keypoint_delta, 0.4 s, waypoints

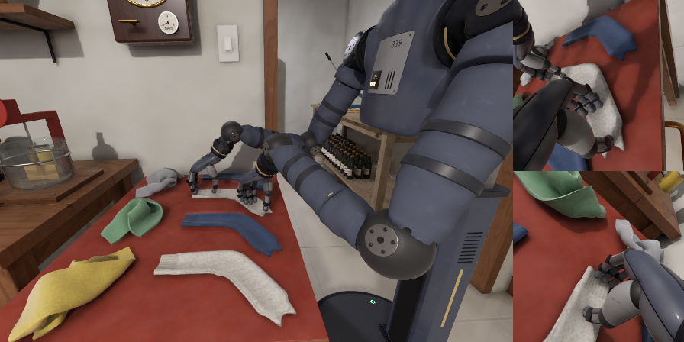R -188 340 738, 0 100 1, -100 0 -3, 46, tips 15 16 125, 21 78 125, 4 77 125, -12 78 122, -28 80 109. L 0 340 635, 0 100 0, 58 0 -81, 46, tips 15 -16 124, 21 -77 125, 4 -77 125, -12 -78 122, -27 -80 109. Base. Camera 1161, -1 35 94, 100 3 0

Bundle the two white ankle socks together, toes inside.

R500502500496500500505500500t500500500i500500499m500500500r500497500l500497500 L500502500498499504503499497t500500500i500500500m500500500r500502500l500502500
